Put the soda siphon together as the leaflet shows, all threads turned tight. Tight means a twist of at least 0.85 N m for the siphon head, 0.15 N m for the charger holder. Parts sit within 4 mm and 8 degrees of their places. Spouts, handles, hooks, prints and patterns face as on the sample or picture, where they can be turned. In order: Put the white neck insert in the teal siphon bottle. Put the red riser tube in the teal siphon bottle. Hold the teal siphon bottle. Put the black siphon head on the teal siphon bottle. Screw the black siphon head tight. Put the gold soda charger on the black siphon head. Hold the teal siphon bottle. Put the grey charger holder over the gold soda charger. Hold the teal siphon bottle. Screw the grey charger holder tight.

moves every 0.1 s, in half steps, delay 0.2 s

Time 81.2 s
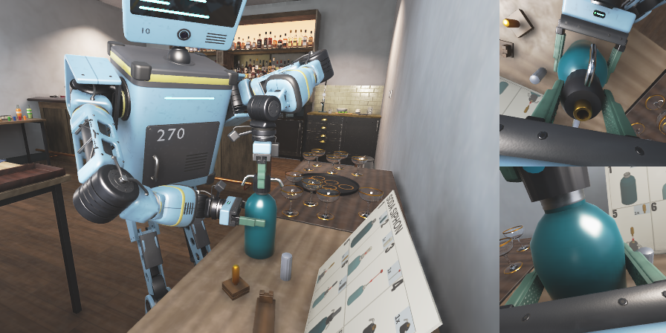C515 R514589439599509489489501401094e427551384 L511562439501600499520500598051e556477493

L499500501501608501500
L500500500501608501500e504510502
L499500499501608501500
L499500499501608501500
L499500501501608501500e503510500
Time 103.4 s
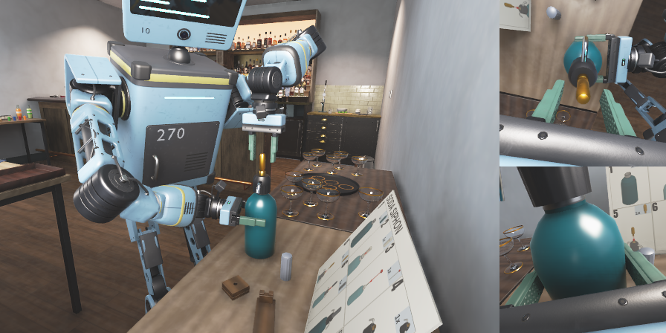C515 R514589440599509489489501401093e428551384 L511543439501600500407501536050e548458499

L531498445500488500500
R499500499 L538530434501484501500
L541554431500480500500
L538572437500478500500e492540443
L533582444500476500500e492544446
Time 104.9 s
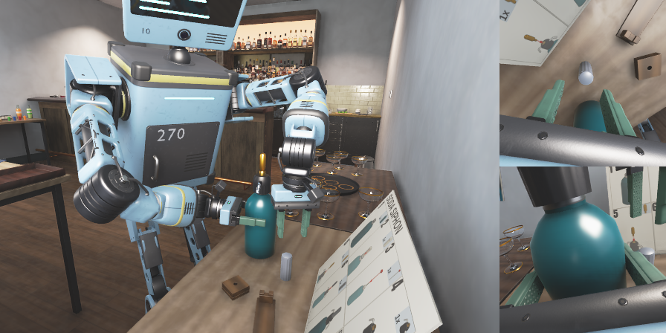C515 R514589440599509489489500401093e428552384 L530587406500600500401500486050e546495471

L494516505
hold
hold
hold
L500512497
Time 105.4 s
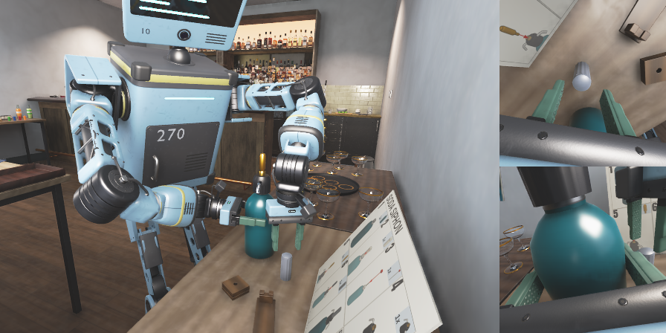C515 R514589440599509489489501401093e428552384 L528596408500600500401500485050e546500470

L502526496500500500491
L503542497
L501548499e497542497
L500544500e500546503
L500532500
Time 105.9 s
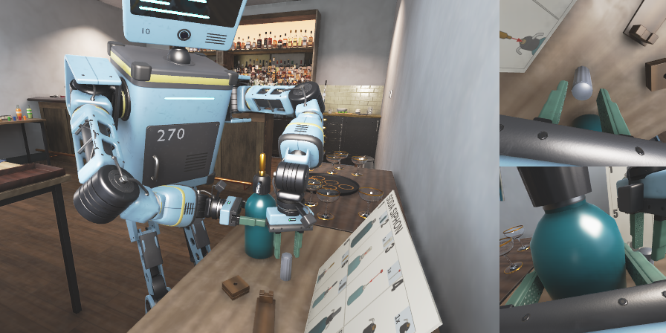C515 R514589440599509489489501401093e428552384 L528602407500600500401500485041e545504469

L501516499
L500506500
hold
L500498500500500500460
hold
hold
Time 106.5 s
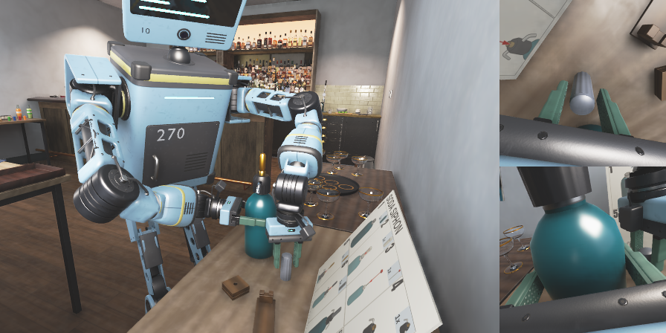C515 R514589440599509489489501401093e428551384 L528608407500600500401500485041e545511469

hold
hold
hold
L500488500500498500500
L500474500500496500500
L500454500500488500500
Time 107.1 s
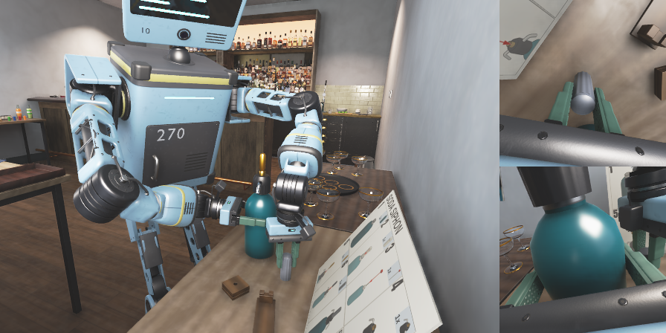C515 R514589440599509489489501401093e428551384 L528608407500600500401500485027e545511469

L499438501500482500500
L499420501500474500500
L497412503501468501500
L497410503501464501500
L498410504501464499500
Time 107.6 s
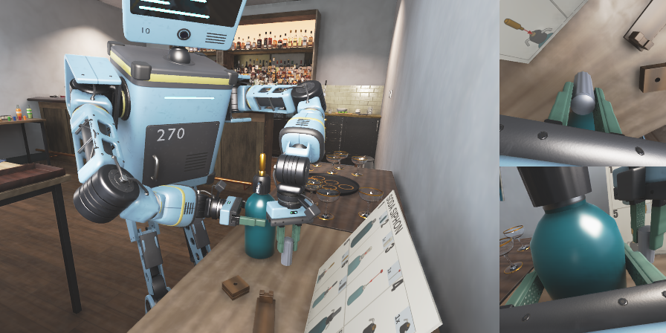C515 R514589440599509489489501401093e428551384 L528594408500600500404500472027e547501472

L498410507501464499500
L495410510500466500500e500436521
L493410517500466500500
L493410522503464500500
L490412528501464501500
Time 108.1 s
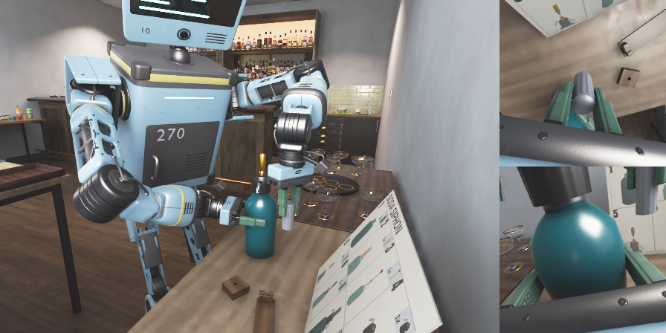C515 R514589440599509489489501401093e428551384 L527569409500600500419500442027e549485477

L487412533500466500500
L482414540501466499500
L480416547501466499500e493438546
L479420551500464500500e491440551
L477424553501464501500e490446552
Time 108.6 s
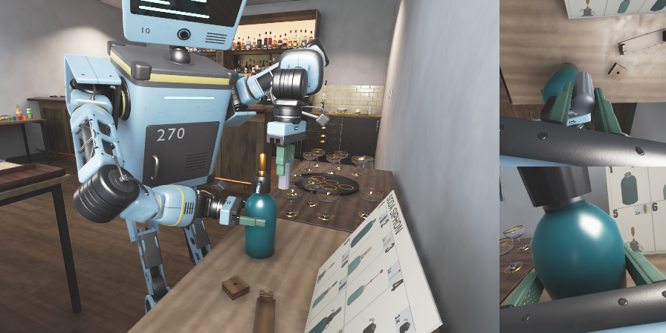C515 R514589440599509489489500401093e428551384 L524544418500600500443500418027e549468488

L474436552501466501500
L472450549500466500500e498470542
L471472542501470499500e507492529
L473494535503474500500e512506516
L479506524501480501500e512512508
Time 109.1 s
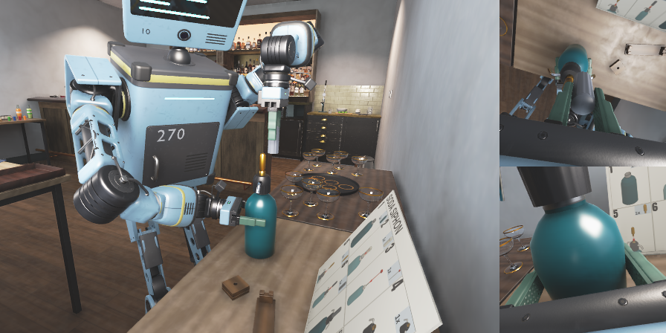C515 R514589440599509489489501401093e428551384 L516526432500600499473499404027e547455502

L486502515500488500500e510508505
L494504508
L497502503
hold
hold
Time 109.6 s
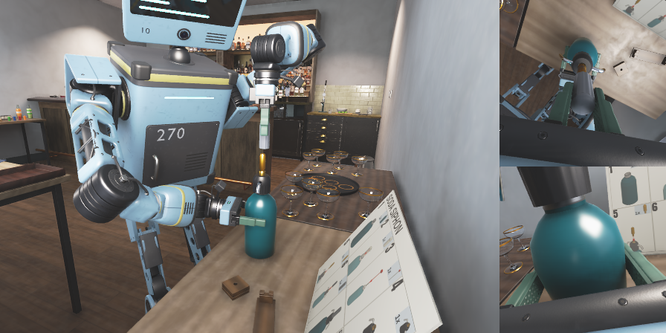C515 R514589440599509489489501401093e428551384 L512525438500600500488500401027e549456504

L497510500
L494520500
L496526501
L497530500
L500538500
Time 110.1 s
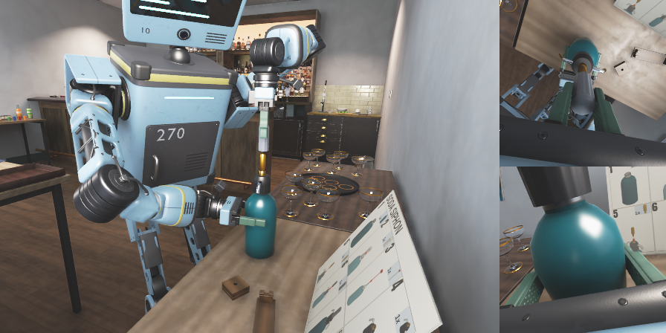C515 R514589440599509489489500401093e428551384 L511528439500600500488500401027e549457503

L500546500
L499548499
L499546499
L500536500
L500526500
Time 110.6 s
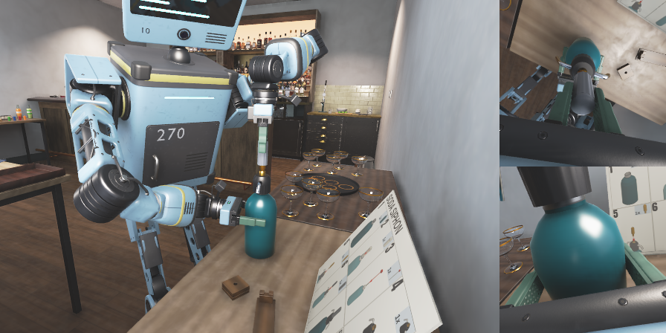C515 R514589440599509489489500401093e428551384 L511539439500600500488500401027e551461500

hold
L500506500
hold
hold
L499506499500544500500
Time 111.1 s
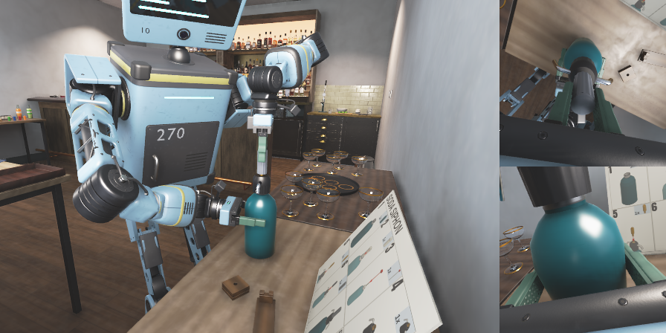C515 R514589440599509489489501401093e427551384 L511544439500600500488500401027e551463499

L499506499499590501500e513522499
L501506499499606501500
L501506499499608501500
L500506497499610501500
L499506499499610501500e511526498
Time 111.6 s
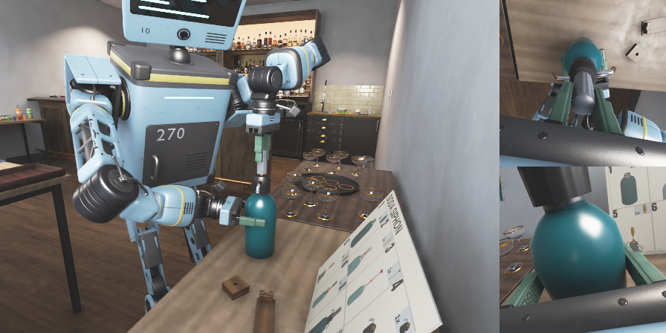C515 R514589440599509489489501401093e427551384 L511544439500600500440500420027e553467499

L499506499499610501500
L499506499498608504500
L500506497498608504500e511526501
L497506497498610504500
L497506497498610504500
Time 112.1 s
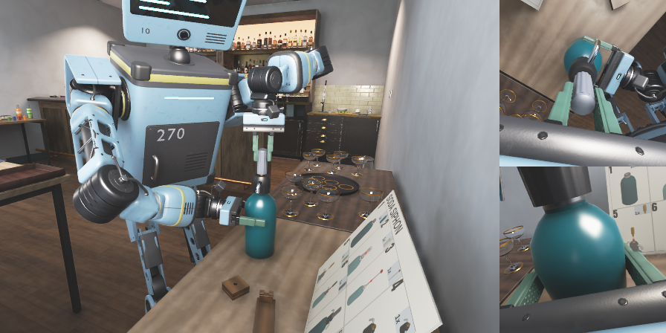C515 R514589440599509489489501401093e427551384 L511544439501600501400501509027e557474498

L497506497498610504500e508522500
L499506499498608504500
L499506499498608504500
L499506499500610506500
L497504497501610504500e507522499
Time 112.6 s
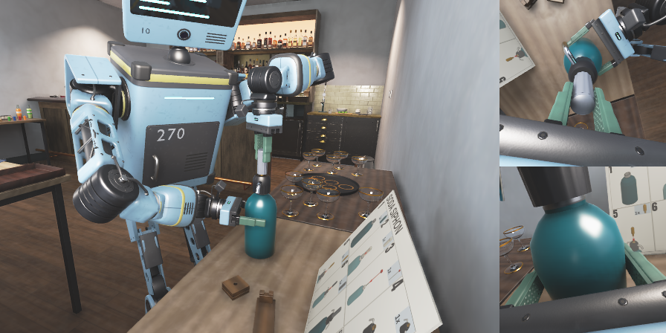C515 R514589440599509489489501401093e427551384 L511544439501600500455500590027e558479498

L497504497501610504500
L499504499501608504500
L499506499501608504500e506520500
L499506499501610504500
L497504500501610504500
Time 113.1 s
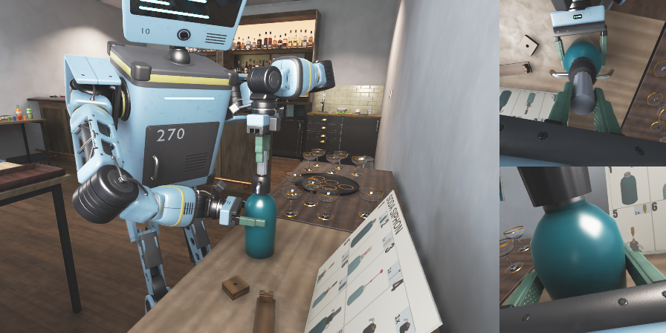C515 R514589440599509489489501401093e427551384 L511544438501600500553500585027e560485497

L499506499501608504500e504520499
L500504500503608503500
L499504499501602501500
L500504500501564501500
L500504500501524501500
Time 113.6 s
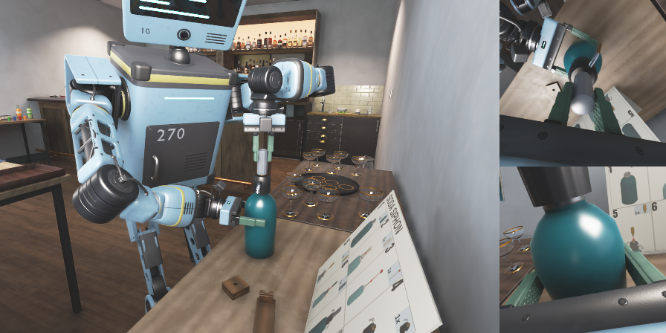C515 R514589440599509489489501401093e427551384 L511544438501600499600499500027e561489497

hold
hold
L499504499501500501516
hold
hold
